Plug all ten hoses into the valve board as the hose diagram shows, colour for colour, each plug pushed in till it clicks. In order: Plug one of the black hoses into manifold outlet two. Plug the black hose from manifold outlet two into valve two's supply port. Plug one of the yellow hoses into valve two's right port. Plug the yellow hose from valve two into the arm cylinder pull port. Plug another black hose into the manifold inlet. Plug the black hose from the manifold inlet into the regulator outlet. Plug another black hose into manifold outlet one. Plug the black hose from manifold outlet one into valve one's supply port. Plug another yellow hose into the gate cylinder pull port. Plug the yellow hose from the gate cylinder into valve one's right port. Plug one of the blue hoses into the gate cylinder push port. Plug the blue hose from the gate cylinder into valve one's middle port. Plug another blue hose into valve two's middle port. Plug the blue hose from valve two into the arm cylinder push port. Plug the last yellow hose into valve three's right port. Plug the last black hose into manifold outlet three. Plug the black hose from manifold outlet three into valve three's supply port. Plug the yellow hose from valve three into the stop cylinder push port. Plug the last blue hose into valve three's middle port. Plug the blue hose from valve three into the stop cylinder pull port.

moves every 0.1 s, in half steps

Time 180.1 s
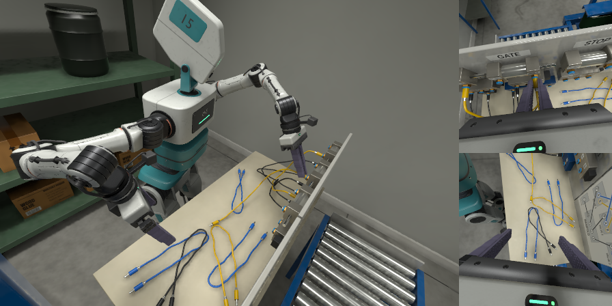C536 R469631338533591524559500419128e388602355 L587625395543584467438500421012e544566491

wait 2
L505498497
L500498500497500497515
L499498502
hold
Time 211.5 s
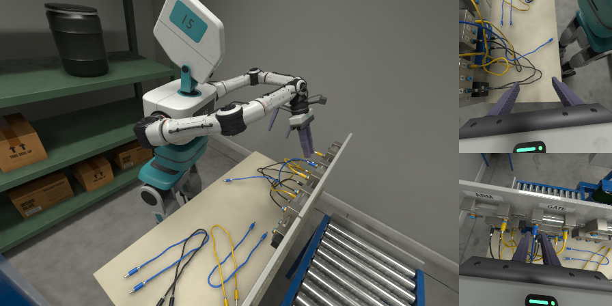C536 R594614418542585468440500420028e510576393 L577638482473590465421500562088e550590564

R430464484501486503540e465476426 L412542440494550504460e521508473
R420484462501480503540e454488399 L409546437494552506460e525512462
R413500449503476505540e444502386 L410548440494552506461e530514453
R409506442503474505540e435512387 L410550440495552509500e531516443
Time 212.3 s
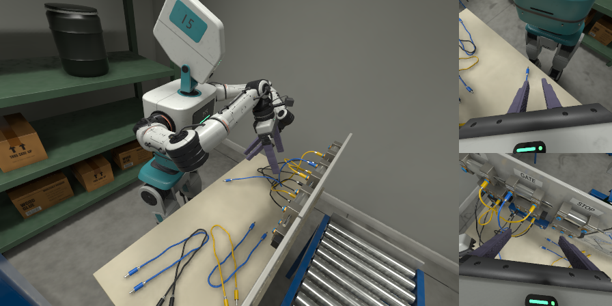C536 R558614396548587485472499404128e484579353 L541660457446584492484500599034e562596539

R408512439503474505500 L419558445498546508500
R408512441503474505500 L427552452500542506500
R408514441500472506500 L439546460500536506500
R409514442500472506500 L459532472499524504500
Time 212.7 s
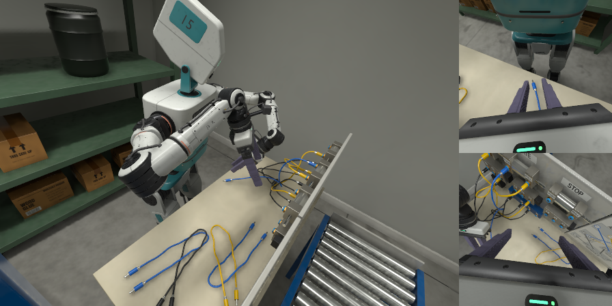C536 R538616383548588496492500400128e461588339 L526671447442581509515500599034e564604517

R409516442501474504500 L478516484497512501500
R408516441501474504500 L494506494
R408516441498474506500 L499502497500500500500
R410518440498472506500 L500500500
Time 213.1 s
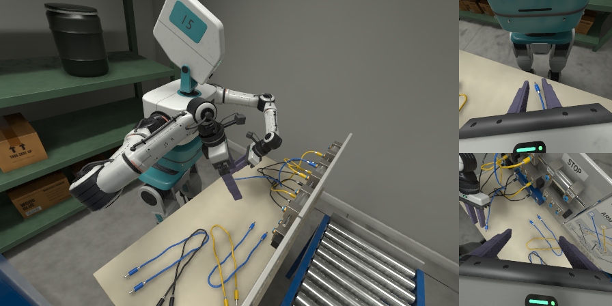C536 R518620370545589505512499401128e436598335 L524672446442581510518500598034e564606513

R410518440501472504500
R408518441501474504500
R408518441499474504500
R409520442498474506500
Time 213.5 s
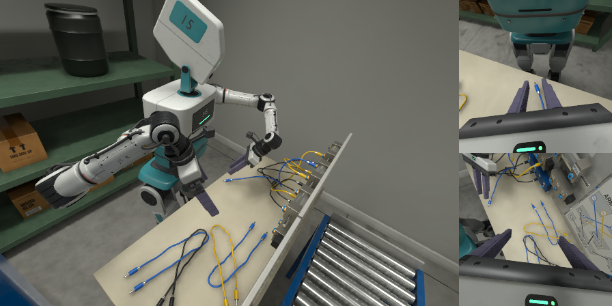C536 R498624357542590514533500406128e412606340 L524672446442581510518500598034e564606513

R409520442499474504500
R409522442499474504500e441526534 Le502500501
R411522442497474503500e455526530 Le500492500
R418520447497476503500e462510528
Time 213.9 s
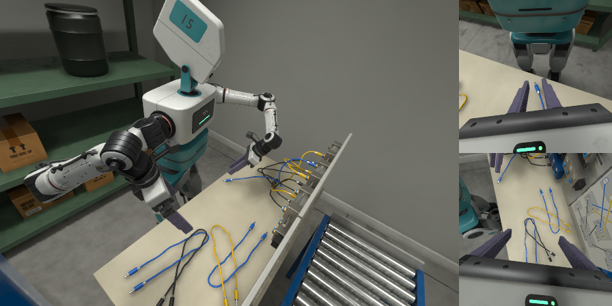C536 R478628344537591521551500414128e398612347 L524672446442581510517500598034e564605513

R429520454498480506500e465494524
R452514468499486504500e472488521
R474506481497492501500e489492509
R488502492e497494503
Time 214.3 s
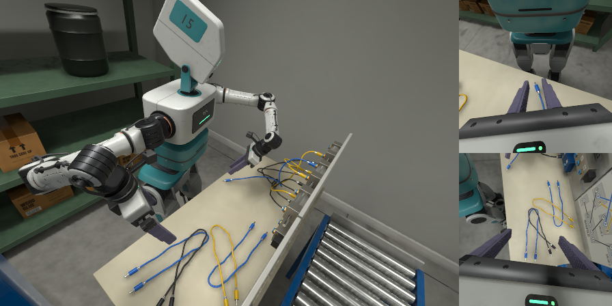C536 R469631338533591524559500419128e392611352 L524672446442581510518500598034e564605513

Re500498500
hold
hold
L500506500499498496497
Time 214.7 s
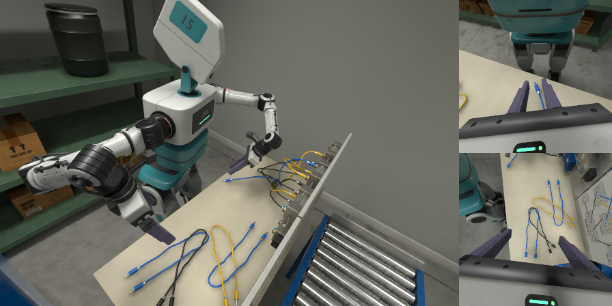C536 R469631338533591524559500419128e392610352 L524672446442581510517500598034e564605513

L502514501499492491497
L502526501499484485500
L501536503498480479500
L501540503497478476500
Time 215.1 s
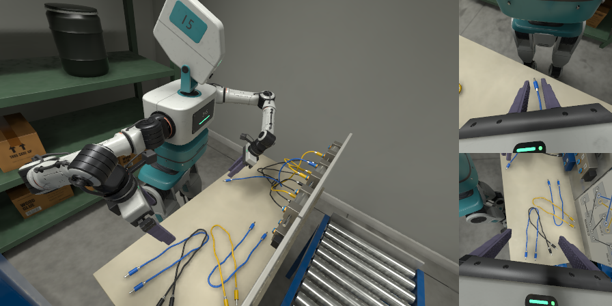C536 R469631338533591524559500419128e392610352 L524679446453588503505500600031e564604517

L502540501498480479500e500484513
L500542500500488487500e500496500
L500542500500496494500e501508498
L500532500
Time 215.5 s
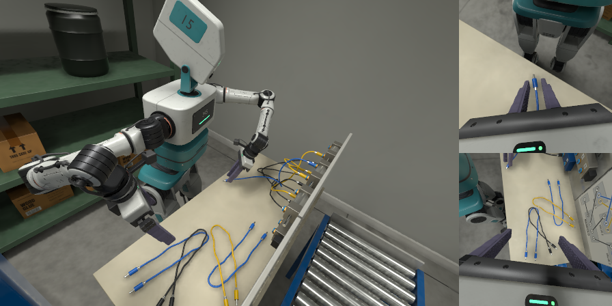C536 R469631338533591524559500419128e392610352 L524688446461592499497500600031e564603518

L501518498
L500510500
hold
L500500500
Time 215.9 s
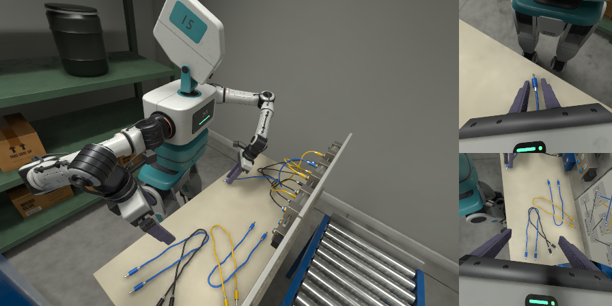C536 R469631338533591524559500419128e392611352 L524689446461592499498500600031e564605517

L500498500500498500469
hold
hold
hold
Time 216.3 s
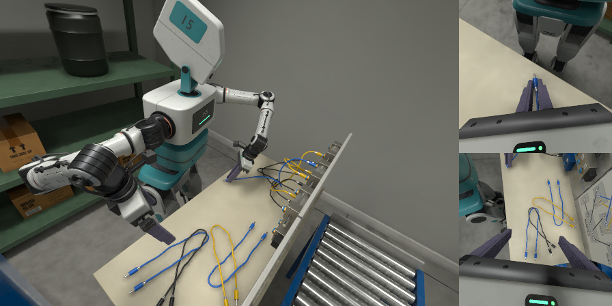C536 R469631338533591524559500419128e392611352 L524689446461592499497500600012e564605518

hold
hold
hold
L500492500
L500478500
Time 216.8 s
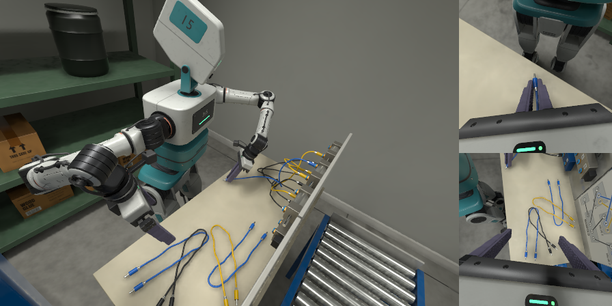C536 R469631338533591524559500419128e392611352 L524688446461592499497500600012e564604518

L500458500
L500444500
L500452500
L500470500e499482504
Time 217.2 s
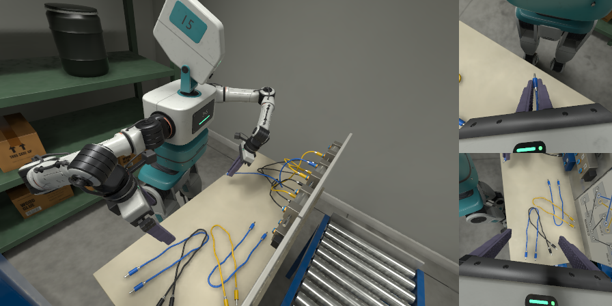C536 R469631338533591524559500419128e392611352 L524678446461592499497500600012e564600519

L500486500e499488502
Le500496500
hold
hold
L506496500500496500500
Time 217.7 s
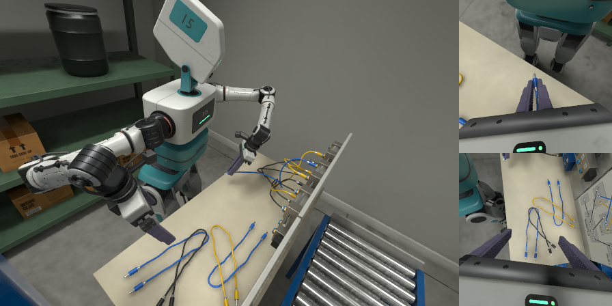C536 R469631338533591524559500419128e391610352 L524677446461592499497500600012e564598519

L514490502499488502500
L532476504499470504500
L546466506499454504500
L558458508499444504500e492476571
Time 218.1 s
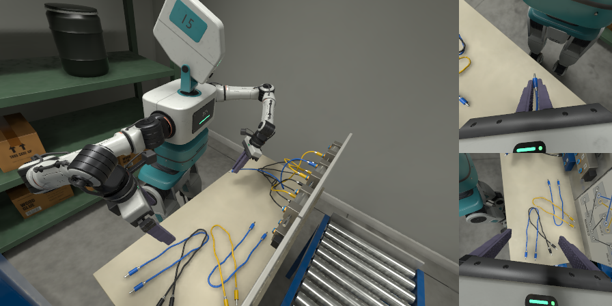C536 R469631338533591524559500419128e391610352 L531672447460591489475500597012e563597528

L567454509498438506500e487474574
L568452509498436506500e484478570
L568456509499436504500e482484570
L570456510497436503500e479486567
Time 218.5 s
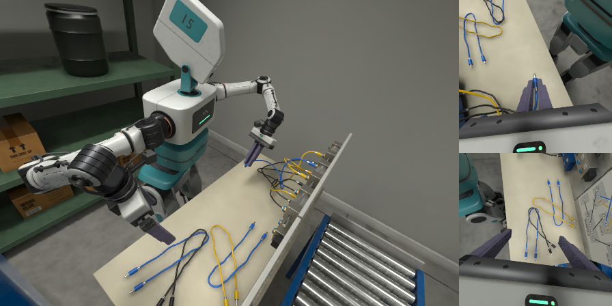C536 R469631338533591524559500419128e391610352 L546662449467589470433500574012e560592544

L570458510497436503500e477482560
L570460512497436503500e475480553
L572460510495436503500e475480546
L572460512496436501500
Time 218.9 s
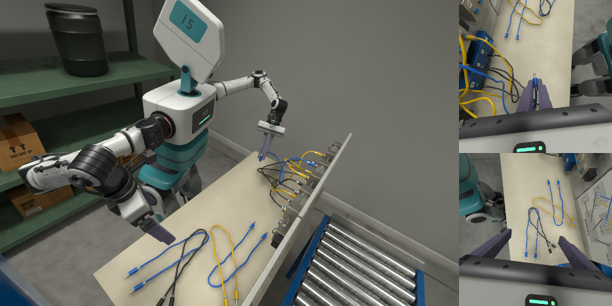C536 R469631338533591524559500419128e391610352 L562652452484587454406500533012e554588556

L572460512496434501500
L572462512496434501500
L571462514494436500500e479474519
L571460514494436498500
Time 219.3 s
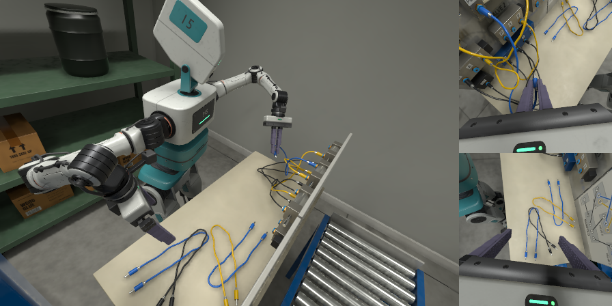C536 R469631338533591524559500419128e391610352 L578644455508585448401500484012e550584561

L571458514495434496500
L572464517497434497500
L571472514496436499500e496464480
L569492507497444497500e502466467
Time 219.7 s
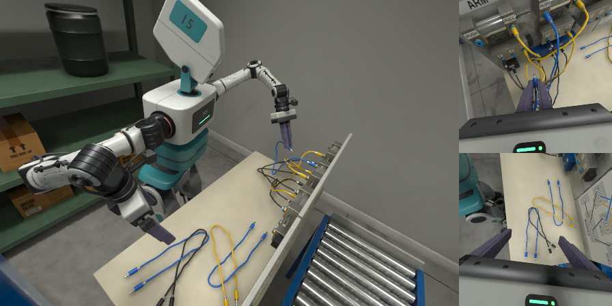C536 R469631338533591524559500419128e391610352 L593636458534583456421500439012e548577560

L566516498497454497500
L565546481498470499500
L562568463498486499500
L564568451
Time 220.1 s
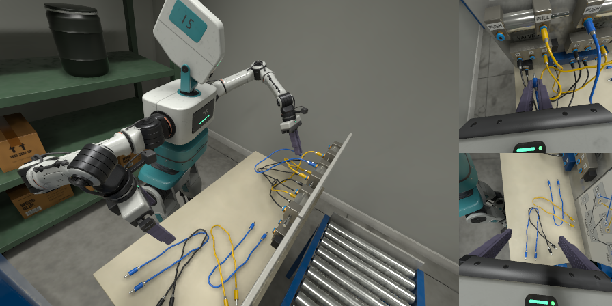C536 R469631338533591524559500419128e391610352 L608644454544582464438499422012e553576548

L562552451e530522432
L544530462e518514449
L524514476
L512504489
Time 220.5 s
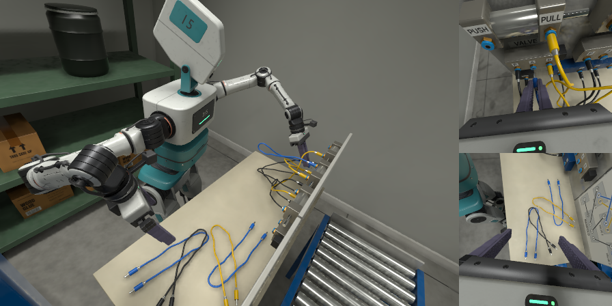C536 R469631338533591524559500419128e391610352 L618652446545582464438499422012e558580537

hold
hold
hold
hold
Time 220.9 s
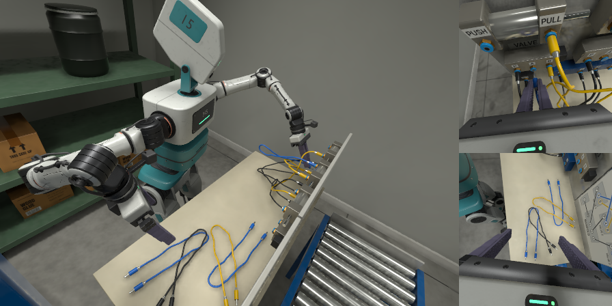C536 R469631338533591524559500419128e391610352 L618652446545582464438499422012e558581537

hold
hold
L505500497
L509500492
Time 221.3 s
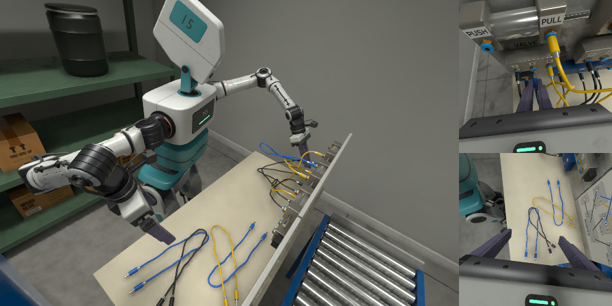C536 R469631338533591524559500419128e391610352 L619652446545582464438499422012e558581537

L509500492
L506500494
R500500500 L509500492
L509500490
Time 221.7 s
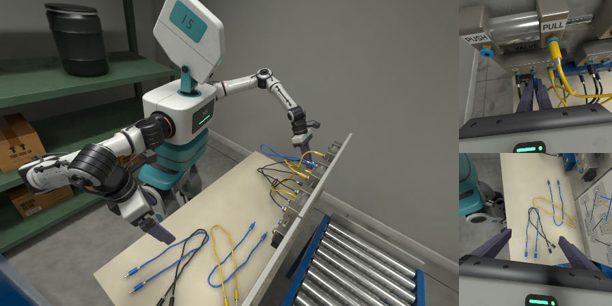C536 R469631338533591524559500419128e392610352 L620652444544582464438499422012e559581535

L515500486
L520500483
L522502484
L521502481
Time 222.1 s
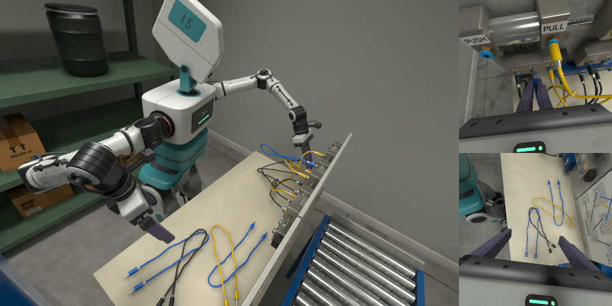C536 R468630338533591523559499419128e392610352 L620652444543584465438499422012e559582533

hold
hold
L507502492
L512500489499502497500
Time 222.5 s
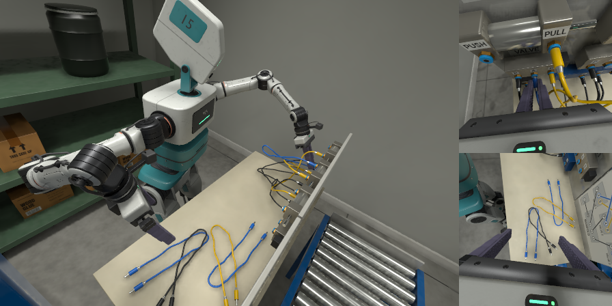C536 R469631338533591524559500419128e392610352 L622652443544583465438499421012e559582532

L516500484
L521500481496500494500
L523502480492500491500
L523502480491502489500
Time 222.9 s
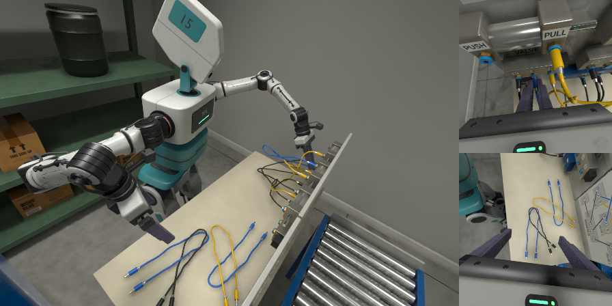C536 R468630338533591523559499419128e392610352 L623652443544582465438500421012e560583531

L523502480492502491500
L523500480499502502500
L523498482506502508500
L515500486
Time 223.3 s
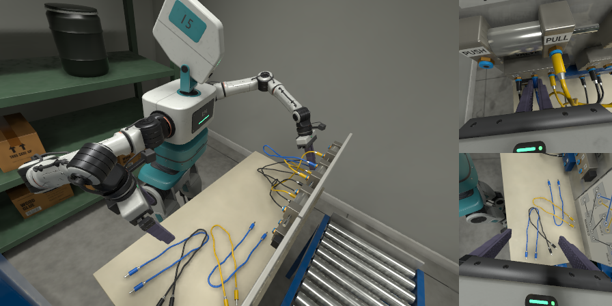C536 R469631338533591524559500419128e391610352 L624652442541585467438500422012e560583529

L507500492496500494500
hold
hold
hold
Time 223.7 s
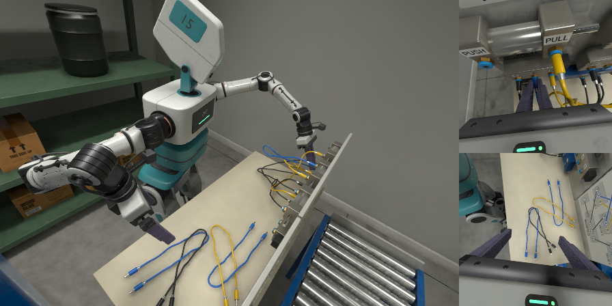C536 R469631338533591524559500419128e392610352 L624652442542584466438500422012e560583530

L512498489501500503500
L512496487506500508500e502500467
L515496486e501496471
L516496484
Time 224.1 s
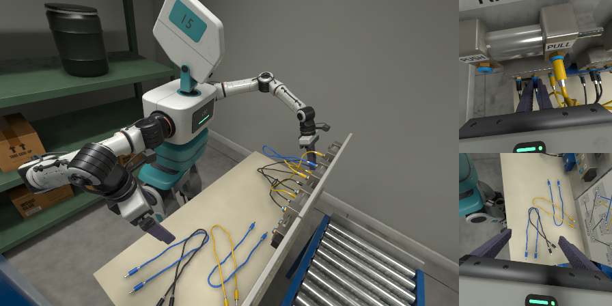C536 R469630338533591524559500419128e391610352 L624652442537588470438500421012e560583525

L518498485490502486500
L518502485483502480500
L518504485480500477500
L518504485482500477500
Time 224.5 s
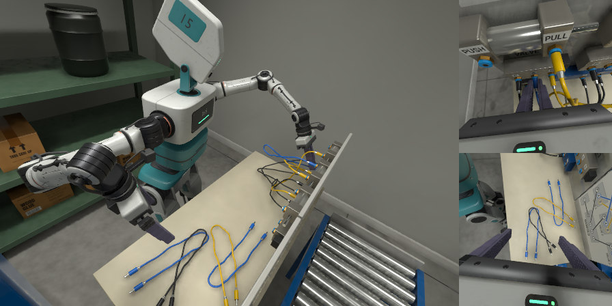C536 R468630338533591524559499419128e391610352 L624653442545582464438500421012e559582530

hold
L518502485496502499500
L518500485506502508500
L518498485511500512500
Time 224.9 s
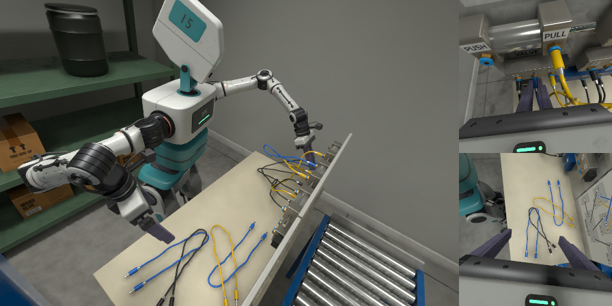C536 R468630338533591523559499419128e391610352 L624652442545582464438500422012e559582530

L512500487
L509500490495502496500
L507500492494502494500
hold
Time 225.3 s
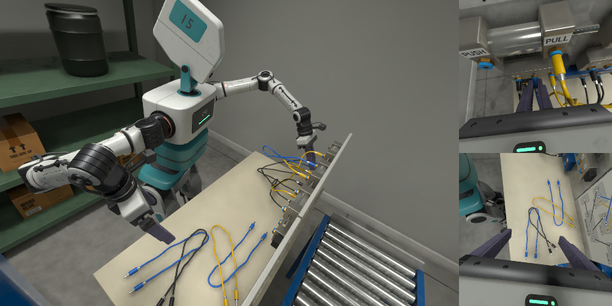C536 R469631338533591524559500419128e391610352 L624652442542584466438500422012e560582529

hold
L502500494
L499500497496500499516
hold
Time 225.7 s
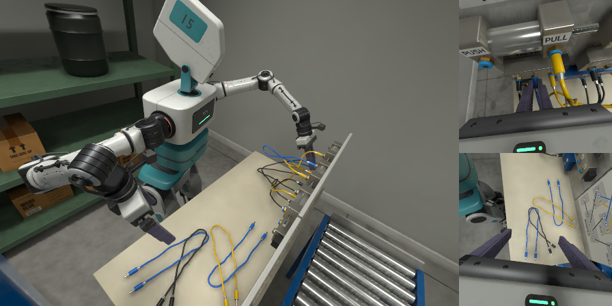C536 R469631338533591524559500419128e391610352 L624652442543584466438500421012e560582530

hold
L498500499
R502500501500500500460 L499500502
R507502504500500500460e501486498 L496492505
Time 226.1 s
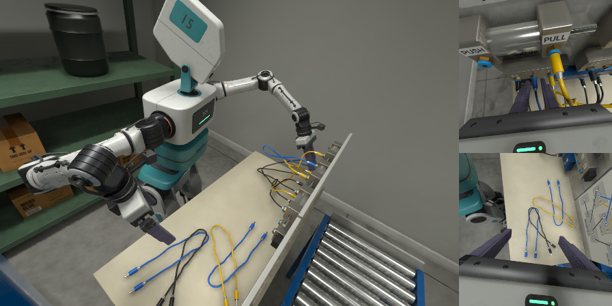C536 R469631338533591524559500419128e391610352 L623652441543583465438499422028e560582530

R518506510500498500460e500484500 L491480508e493482510
R537512522503496499500e509484492 L480454517e486470525
R559518533503492497460 L466432527e479464539
R575524543501490496460 L456418538500502500500e473462552
